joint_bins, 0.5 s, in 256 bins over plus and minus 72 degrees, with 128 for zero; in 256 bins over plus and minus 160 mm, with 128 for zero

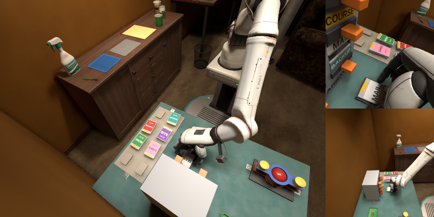R joints -22 42 97 143 -61 -14, 691 86 17, 28 3 -96, 10 -99 0, 39, tips 21 25 176, 22 108 178, 9 62 96, -14 59 83, -31 58 75. Torso joints 522. Base. Camera 939 200 719, -46 -43 -78, -61 79 -7

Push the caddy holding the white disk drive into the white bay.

128 122 133 127 129 130 57 128 136 128 128 122 128 128 129 132 128 127 133 128 127 132 128 128 128 128
